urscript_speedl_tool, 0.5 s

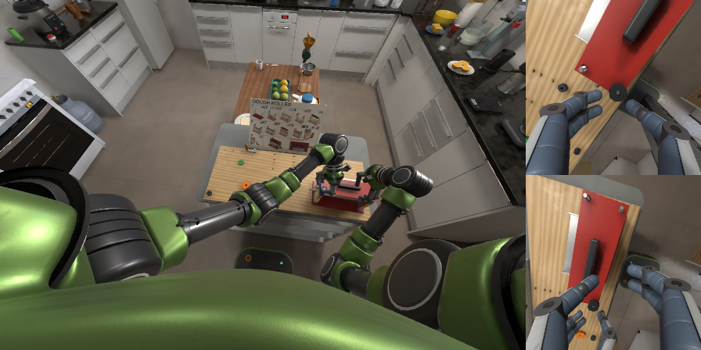R 407 676 286, 0 100 0, 20 -1 -98, 39, tips 0 -29 145, 12 28 146, -12 28 146. L 272 726 327, 0 100 0, 31 0 -95, 32, tips 0 26 145, 12 -24 146, -12 -22 146. Base. Head 8 62. Camera 1825, 0 88 47, 100 0 0

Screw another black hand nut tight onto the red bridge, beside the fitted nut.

speedl(in_tool([-0.167, -0.161, 0.045, 0.00, 0.00, -0.38]), a=5) # right
rq_move(176) # right
set_thumb([0.000, 0.000, 0.000]) # right
set_index([0.000, 0.000, 0.000]) # right
set_middle([0.000, 0.000, 0.000]) # right
speedl(in_tool([-0.204, -0.112, -0.041, 0.00, 0.00, -1.02]), a=5) # left
rq_move(182) # left
set_thumb([0.000, 0.000, 0.000]) # left
set_index([0.000, 0.000, 0.000]) # left
set_middle([0.000, 0.000, 0.000]) # left
set_base([0.000, 0.000, 0.000])
set_head([0.00, 0.00])
